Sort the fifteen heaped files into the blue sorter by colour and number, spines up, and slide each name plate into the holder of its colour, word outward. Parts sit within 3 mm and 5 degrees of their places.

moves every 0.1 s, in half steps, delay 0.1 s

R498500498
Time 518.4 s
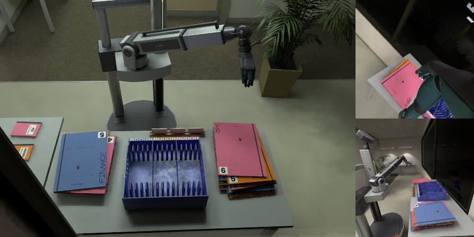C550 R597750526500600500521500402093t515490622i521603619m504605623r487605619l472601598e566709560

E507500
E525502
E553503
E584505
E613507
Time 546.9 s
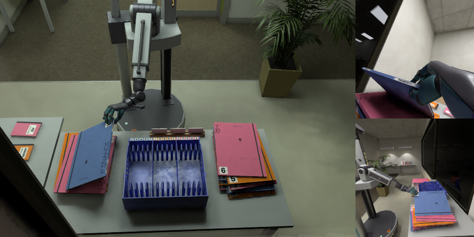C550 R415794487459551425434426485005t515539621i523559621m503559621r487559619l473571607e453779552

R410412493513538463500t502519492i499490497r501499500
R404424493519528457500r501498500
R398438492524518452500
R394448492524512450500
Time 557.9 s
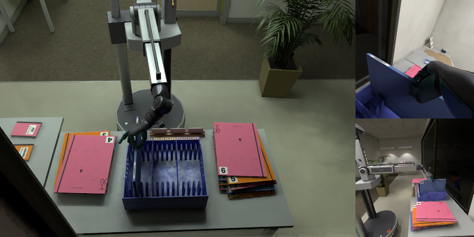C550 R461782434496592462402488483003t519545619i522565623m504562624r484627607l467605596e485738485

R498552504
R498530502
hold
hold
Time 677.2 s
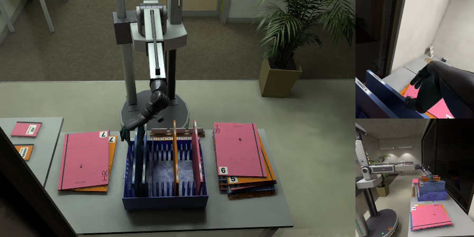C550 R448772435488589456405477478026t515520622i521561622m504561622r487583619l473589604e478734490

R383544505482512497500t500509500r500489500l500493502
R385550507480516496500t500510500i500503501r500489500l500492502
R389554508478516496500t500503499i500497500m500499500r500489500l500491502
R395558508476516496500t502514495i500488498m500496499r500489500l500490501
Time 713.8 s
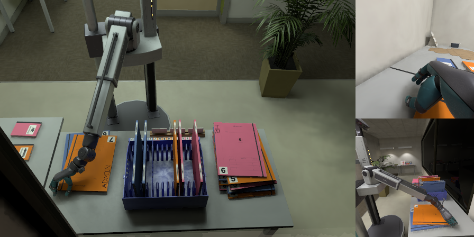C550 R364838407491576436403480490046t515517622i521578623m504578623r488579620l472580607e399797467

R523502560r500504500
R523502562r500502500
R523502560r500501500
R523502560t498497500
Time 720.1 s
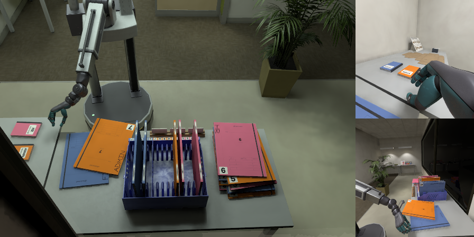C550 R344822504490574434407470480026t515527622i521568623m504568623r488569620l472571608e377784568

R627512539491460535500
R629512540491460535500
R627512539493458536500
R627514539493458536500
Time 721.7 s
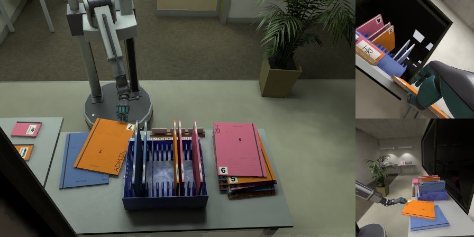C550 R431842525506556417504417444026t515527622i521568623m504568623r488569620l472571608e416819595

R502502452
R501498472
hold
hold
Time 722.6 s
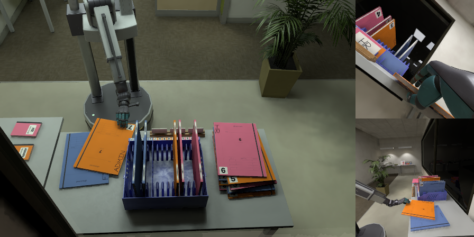C550 R431842516506556418504417444014t516534622i521563623m504563623r487564620l473574608e417819589

Rt504522493i500488497m500489496r500494499l500502500
Rt504525490i500488497m501488495
Rt503524490r501494499
Ri500488497r501493499
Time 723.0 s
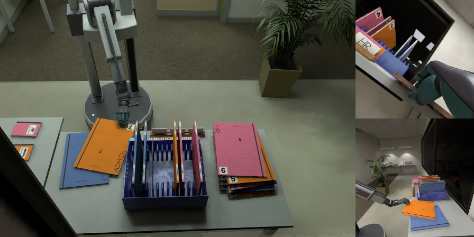C550 R431842516506555417505417445010t517538622i522563623m504563623r487562620l473576608e417819589

R498502498502500500500
Rr501492498
hold
hold
R498476500497502484500
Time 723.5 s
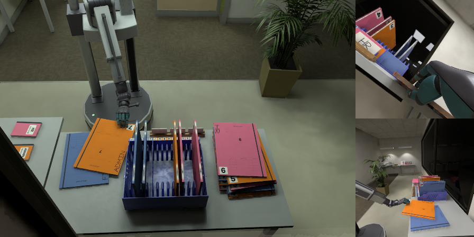C550 R431842516506555417505416445010t518538622i523563623m505562622r488561621l473576608e417820589

R496454500491508469500
R492442501483516460500
R490438503476526458500r500496498
R488440505473534461500m500491496r500494498
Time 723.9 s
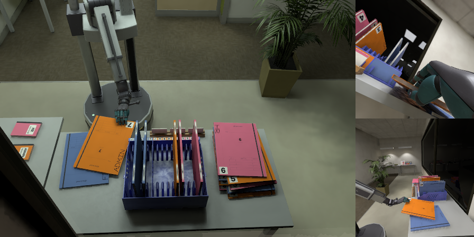C550 R430832517510544411483413455007t516537622i523558622m505560622r488562621l473576608e421817589

R488446505475540466500i499492497r500495498
R486450505479546468500
R482452502483550468500t505523489i499491497
R480450502489552471500
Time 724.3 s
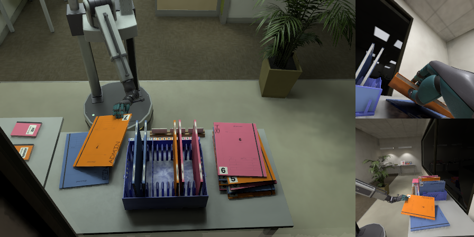C550 R426820518491528404452415480006t516538622i523559622m504560622r487560620l472576608e434814587

R476450504494554473500
R470452503502554472500
R466452503511552471500
R460450502519546470500
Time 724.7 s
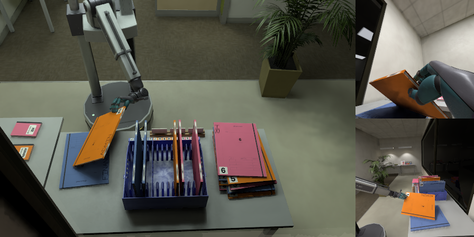C550 R420810519462530412432427504005t517539622i524559622m504559621r487559620l472576608e445801579

R452450502525540466500
R444454503528534460500
R439458505530528457500m500491496r500497499
R433462504532522457500r500496498
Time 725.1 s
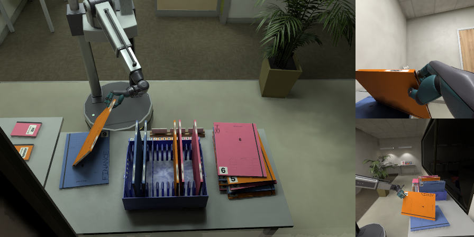C550 R409802521452556432417445513005t518539622i524559622m504559621r487558620l472576608e442778572

R427466508530518455500m500490495
R417470509527514450500
R411476510523512450500
R413486512514508455500
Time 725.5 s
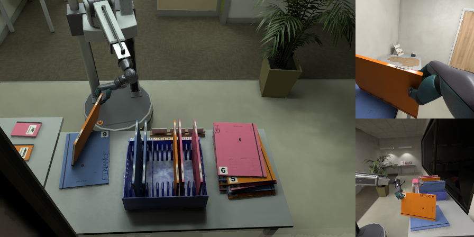C550 R394796524470582451405474515004t518539622i523559622m503558621r487557619l472576608e423755569

R427494510505502462500
R457496506500500478500
R486498501
hold
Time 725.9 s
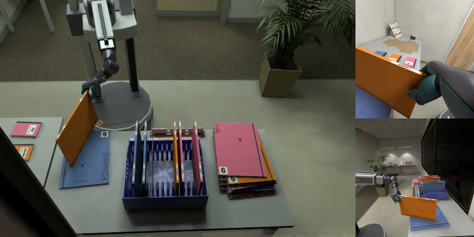C550 R383795526488588454401495516004t519540621i524560622m503558621r487556618l472576608e410749571

R500500498
Rt501516493i499492498m501493497
Rt500505498i500497499m500498499r500499500
Rt500499500i500501500m500501500r500501500
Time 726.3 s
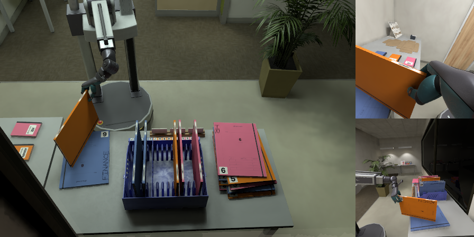C550 R383795526488588454402495516005t519540621i524561622m504558621r487555618l472576608e410749571

Rl500501500
Rt500499500i500501500m500501500r500502500l500502500
Ri500501500m500501500
Rt500498500i500503500m500503500r500503500l500503499
Rt500498500r500503500
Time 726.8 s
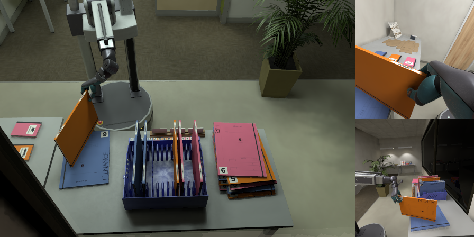C550 R383795526488588454402495517010t519537622i524563622m503561622r487558618l472578607e410749571

Rt500497500r500503500l500501500
Rt499497500r500504500l500499500
R499500494t499497500l500497500
R495492463504498502500
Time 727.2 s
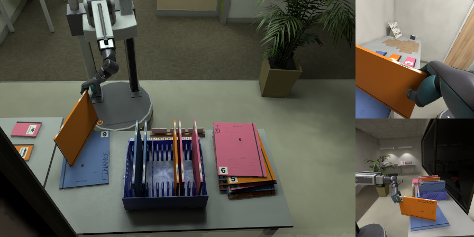C550 R383795526488588454402495517015t519534622i524565622m503563622r487562618l472578607e410749571

R494482431508496505500l500497501
R492476407511494507500l501496501
R491474397511494509500l501497501
R492472393511494511500t498498500i498501500m500501501r500501501l500497500
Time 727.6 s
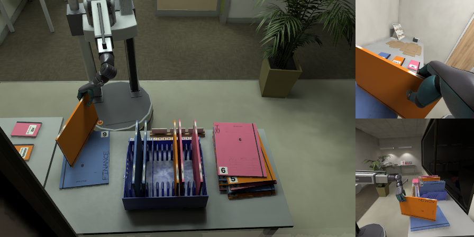C550 R381790509485591460401489513016t518533622i524565622m503563622r487563618l472573608e411746552

R493474397511494511500r500502501
R492476405509494509500t498498500m501502501l500498500
R493480421505494507500t498499500i499499500l500497500
R494488453504496504500
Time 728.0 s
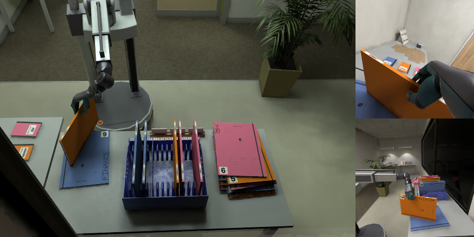C550 R379785489481592467402482507019t516531622i522566622m504564623r487565619l472571608e411742531

Rr500501500l500497500
hold
R500500500
hold
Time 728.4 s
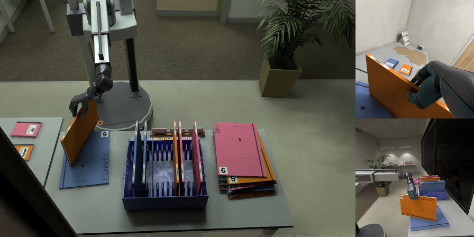C550 R379785487480592467402481507019t515531622i521565622m504565623r487566619l472568608e411742529

Rt501507500i500493499m500495500r500508500l501506500
Rt505527491r501515501l501516498
Ri500493499r501517502l502516498
Rt505525488i499493498r500517501
Rt506533479i499493499r499517499l499507498
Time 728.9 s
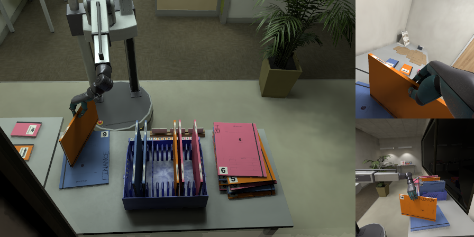C550 R379785487480592467402481507005t518543620i522565623m504561623r488581621l474583606e411742529

Rt506534475m499497500r498517498l498505498
Rt505534473m499494499r498517497l497505498
Rt505533470i500488498m500488496r498517495l498505498
Rt505532469m501487495r499517494l498505498
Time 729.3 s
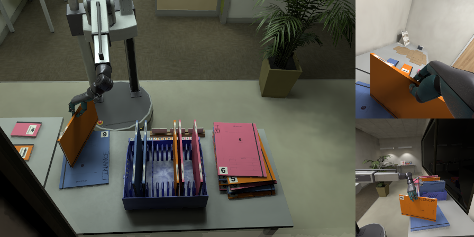C550 R379785487480592467402481507003t519550617i521570624m503565625r486602618l471589604e411742529

Rt504532469r499516493l498506497
Rt504532469i500486498r499516492l498509496
hold
hold
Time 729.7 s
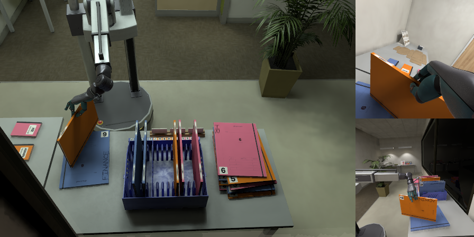C550 R379785487480592467402481507003t519551616i521572624m503566625r484622610l469598601e411742529

hold
R500498500
hold
R498496500
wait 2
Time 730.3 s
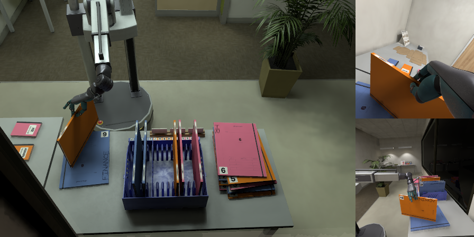C550 R379785487480592467402481507003t519552616i521572624m503566625r484626608l469601599e411742529

R500498500
R502494500
R504470500
R512440501
R534412503500496500500
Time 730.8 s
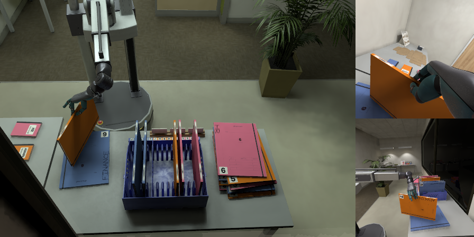C550 R380779487480592467402481507003t519552615i521572624m503566625r484626608l469601599e412737529

R558400505500494500500
R568396504500494500500
R572394504500492500500
R570394504500492500500
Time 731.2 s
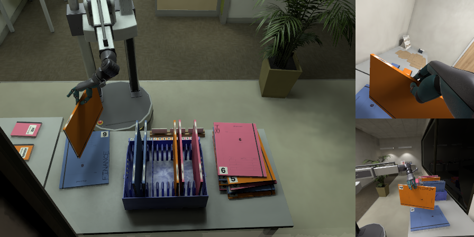C550 R394757488482592466402481502003t519552615i521573624m503566625r484626608l469601599e423719532

R570394504500492500500
R572394502500492500500
R572396502500492500500
R578402503500492498500
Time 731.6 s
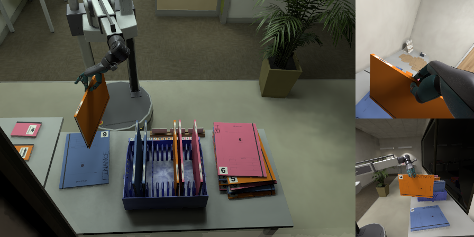C550 R409735489484592465402481496003t519552615i521573624m503566625r484626608l469601599e435700533

R588410506498492498500
R602430505498490500500
R612452506500488500500
R618474507500488498500
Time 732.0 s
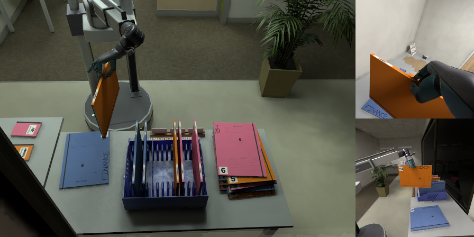C550 R431720490487592464402482490003t519552615i521573624m503566625r484626608l469601599e453686536

R622490507500488498500
R624498505500486500500
R622500505500486500500
R602498505500490498500
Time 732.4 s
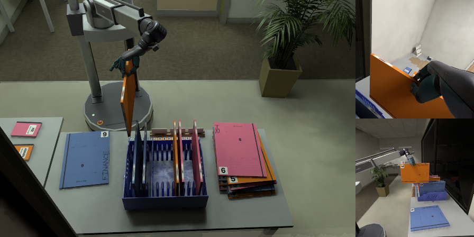C550 R457719491490592463404482481003t519552615i521573624m503566625r484626608l469601599e474685538

R578498505500492498500
R540498502
R512498501
hold
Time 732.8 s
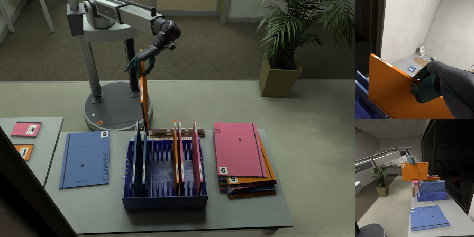C550 R468719492492592463404482477003t519552615i522573624m503566625r484626608l469601599e483685539

hold
hold
hold
hold
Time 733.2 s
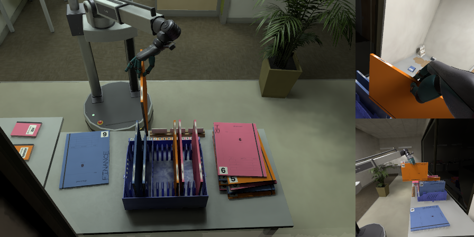C550 R468719492492592462404482477003t519552615i522573624m503566625r484626608l469601599e483685539

R496498498
hold
hold
hold
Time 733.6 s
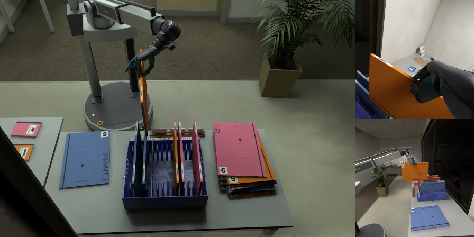C550 R468720491492592462404482477003t519552615i522573624m503566625r484626608l469601599e482685539

B502500500
B510500500
B523500500
B535500500
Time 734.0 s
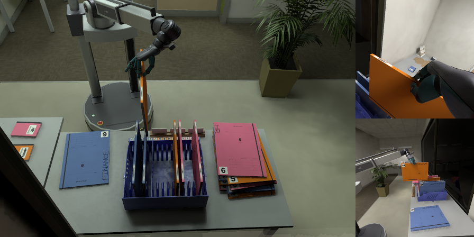C550 R469719488492592462404482477003t519552615i522573624m503566625r484626608l469601599e484685535

B544499500
B551499500
B557500500
B559500500
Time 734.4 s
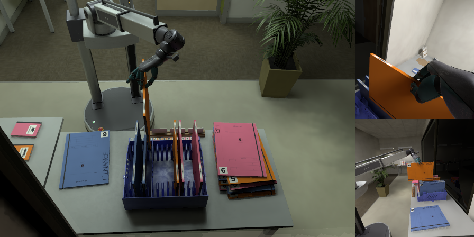C550 R473719467492592462404482477003t519552615i522573624m503566625r484626608l469601599e488685514

B560499500
B557499500
B552500499
B543500499
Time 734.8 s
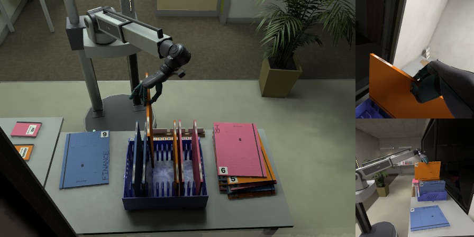C550 R478720443492592463404482477003t519552615i522573624m503566625r484626608l469601599e493685491

B533500500
B522500500
hold
hold
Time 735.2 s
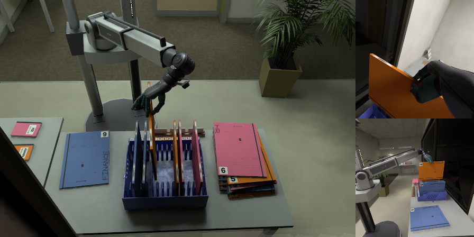C550 R480720433492592463404482477003t519552615i522573624m503566625r484626608l469601599e495685482

hold
hold
hold
hold
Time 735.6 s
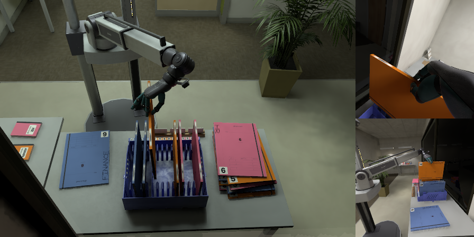C550 R480720434492592463404482477003t519552615i522573624m503566625r484626608l469601599e495685482

hold
hold
hold
hold
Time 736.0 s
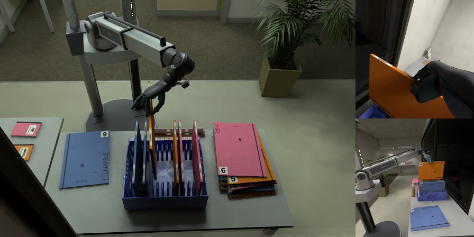C550 R480720434492592462404482477003t519552615i522573624m503566625r484626608l469601599e495685482

hold
R505498510498504504500
R510498519493508509500
R509496515
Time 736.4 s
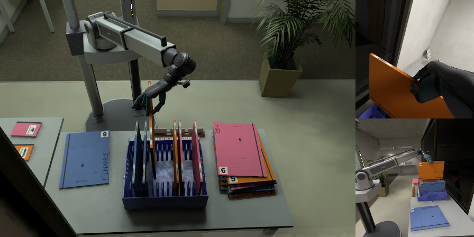C550 R481719436488591461404479480003t519552615i522573624m503566625r484626608l469601599e498686483

hold
R498498500500502500500
R498504500
R498532500
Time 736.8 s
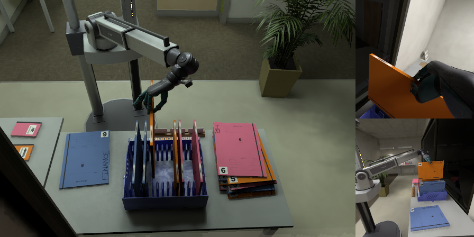C550 R482720437486591460404478482003t519552615i522573624m503566625r484626608l469601599e499687484

R498566500
R498588500
R498596502
R498598502
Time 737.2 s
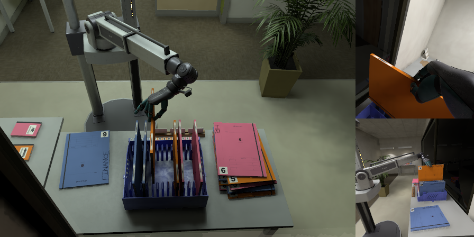C550 R482737437486591460404478482003t519552615i522573624m503566625r484626608l469601599e499702484

R498596502
R498582502
R498566500
R499550494
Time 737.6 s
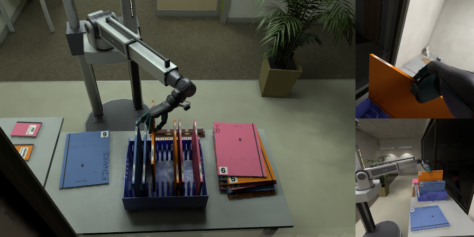C550 R482755437486591460404477482003t519552615i522573624m503566625r484626608l469601599e498718485

R499542488
R499542484
R499544484
R497550490
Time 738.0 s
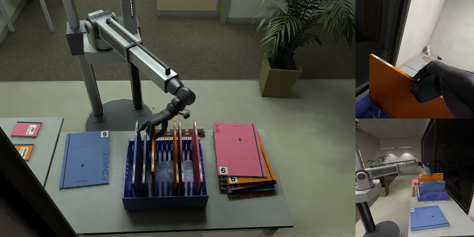C550 R482763435486591460404478482003t519552615i522573624m503566625r484626608l469601599e499724483

R496558498
R498566504
R499572508
R499564508
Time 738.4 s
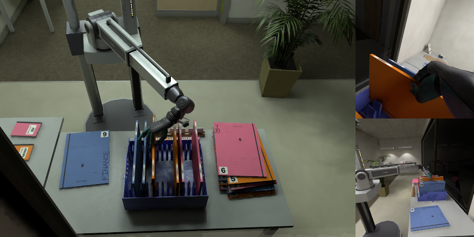C550 R482779435486591460404478482003t519552615i522573624m503566625r484626608l469601599e499739482

R498550504
R498526502
R498508500t498508496r499513488l497504497
Rt499513494l494504497
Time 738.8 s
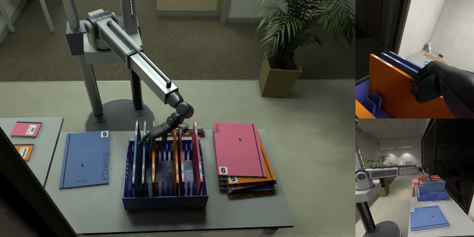C550 R482785436485591460404477482003t519551616i522572624m503566625r484628606l470605596e499745483

Rt500518490r499512488l491503497
Rt502527483i500488498r499506493l490502497
Rt503530480l492503497
Rt503529481m501487495l496506494
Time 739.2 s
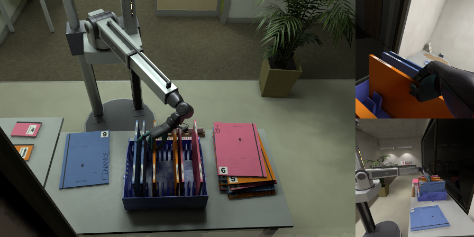C550 R482786436486591460404477482003t519551617i522572624m503566625r483641593l461610592e499745483

hold
Rl505506494
R498496498l504505495
R498490498l502505494
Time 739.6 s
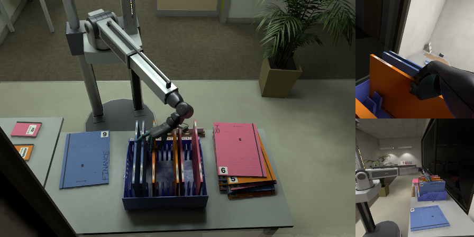C550 R482786436486591460404478482003t519552618i522573624m502567625r482641592l462617586e499745483

R498490496
R498494496
R498500496
R498504498
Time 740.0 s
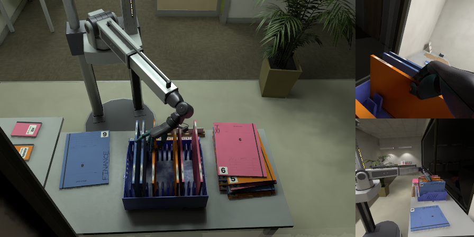C550 R482785435487591460404478482003t519552618i522573624m502566625r482641592l462621581e499744482

hold
R498500500
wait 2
Rt499496499i500502500m500507500
Rt497482504i500504500m499510500
Ri500504500m500509499
